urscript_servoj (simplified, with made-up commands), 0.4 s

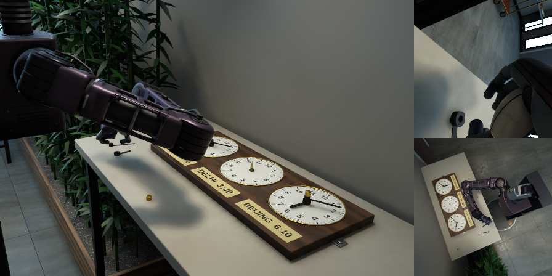R joints 63 32 -81 127 93 -62 -76, 278 58 43, 19 40 -90, -90 43 0, 18, tips 14 18 91, 14 60 91, 5 37 62, -8 34 56, -18 33 50. Torso joints 641. Base. Camera -82 -966 474, 52 77 -36, 84 -55 3
servoj([1.0976, 0.5609, -1.4192, 2.2234, 1.6247, -1.0802, -1.3318])
rq_move(199)
set_thumb([0.014, 0.018, 0.091])
set_index([0.014, 0.060, 0.091])
set_middle([0.005, 0.037, 0.062])
set_ring([-0.008, 0.034, 0.056])
set_little([-0.018, 0.033, 0.050])
set_torso([0.641])
set_base([0.000, 0.000, 0.0000])

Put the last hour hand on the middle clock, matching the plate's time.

servoj([1.0802, 0.5455, -1.4319, 2.1896, 1.6152, -1.0766, -1.3636])
set_index([0.014, 0.061, 0.092])
set_ring([-0.008, 0.034, 0.055])
